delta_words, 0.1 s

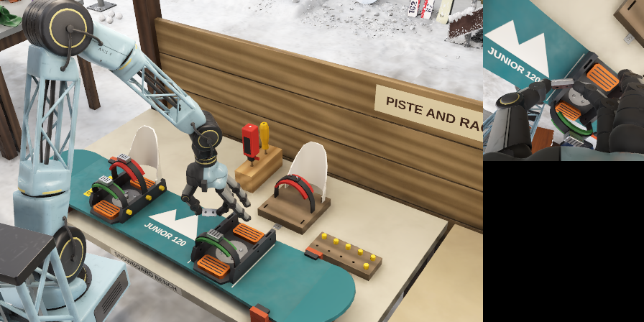R -158 1082 1293, -4 100 5, 100 4 -8, 38, tips 0 -34 176, 30 105 171, 0 28 178, -30 109 170. Base. Camera 1239, -4 58 81, 100 6 0

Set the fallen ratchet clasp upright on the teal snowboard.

R left 10 down 4 away 13 tipaway 8 ccw 9 close 15t500505499i500496502m500493498r500503498 B500500500
